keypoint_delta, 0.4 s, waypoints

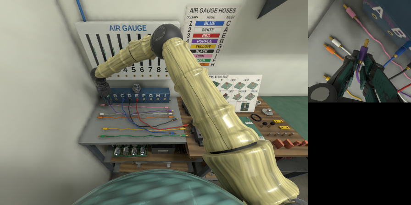R -344 586 610, 0 100 0, 90 0 44, 14. Base. Camera 1564, 0 70 72, 100 0 0

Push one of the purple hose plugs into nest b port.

R518512506510500514489500488 B500500500
